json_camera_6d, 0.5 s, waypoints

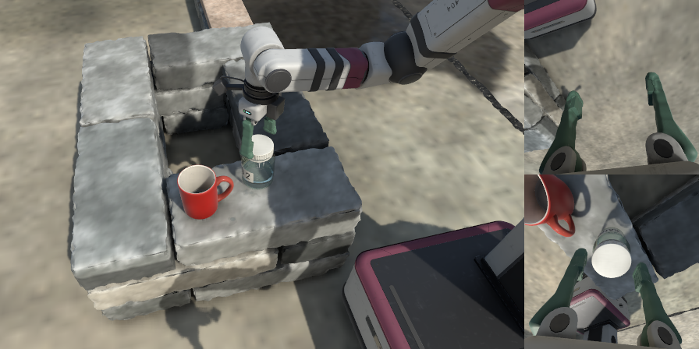R -7 -76 820, -4 64 77, 55 -63 55, 75. L 152 353 412, -3 64 76, 25 74 -62, 100. Camera 1009, 3 -64 -76
{"right": {"position": [-0.007, -0.076, 0.820], "rotation": [-0.835, -0.442, 0.327, 0.549, -0.627, 0.554], "gripper": 0.075}, "left": {"position": [0.152, 0.353, 0.412], "rotation": [0.968, -0.172, 0.181, 0.248, 0.745, -0.619], "gripper": 0.100}}

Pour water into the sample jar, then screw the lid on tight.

{"right": {"position": [-0.007, -0.077, 0.819], "rotation": [-0.835, -0.441, 0.329, 0.549, -0.627, 0.553], "gripper": 0.046}, "left": {"position": [0.152, 0.353, 0.412], "rotation": [0.968, -0.172, 0.181, 0.248, 0.745, -0.619], "gripper": 0.100}}
